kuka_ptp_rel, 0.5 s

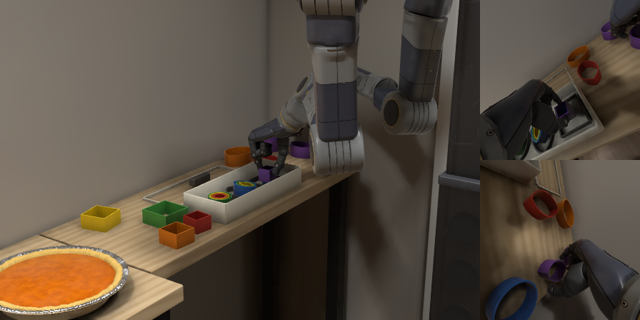R joints -3 10 35 84 17 -61 -81, 485 -371 34, 15 -41 -90, 83 54 -11, 40, tips 15 9 125, 15 84 125, 6 43 74, -10 40 66, -22 39 59. L joints -68 18 16 74 -40 -67 59, 420 -119 48, 9 -1 -100, -100 1 -9, 15, tips 15 -26 124, 15 -67 125, 7 -45 63, -10 -43 56, -22 -42 51. Torso joints 745. Base. Camera -519 1290 611, 56 -77 -31, -81 -58 -1

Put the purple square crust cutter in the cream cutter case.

R: PTP_REL {A1 0.02, A2 -0.21, A3 -0.01, A4 -0.68, A5 0.29, A6 0.80, A7 -0.32}
R: GRIP(39.8)
L: PTP_REL {A1 0.20, A2 -0.15, A3 -0.12, A4 -1.90, A5 -0.49, A6 1.60, A7 1.36}
L: GRIP(0.0)
